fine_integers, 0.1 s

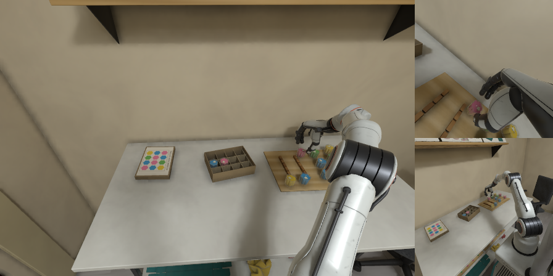R 750 -388 88, 5 1 -100, 99 12 5, 53, tips 21 29 177, 33 104 178, 9 104 178, -14 57 93, -30 56 84. Base. Camera 29 150 699, 80 -4 -60, -5 -100 0
75026,-38831,8811,20534,23275,615,5317,2116,2922,17685,3343,10355,17835,908,10383,17797,-1366,5711,9342,-3050,5554,8433,0,0,0

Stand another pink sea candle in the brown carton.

74975,-38771,8248,20531,23276,617,5119,2119,3215,17686,3342,10051,17835,907,10128,17795,-1370,5716,9357,-3051,5604,8404,-15,-21,-1
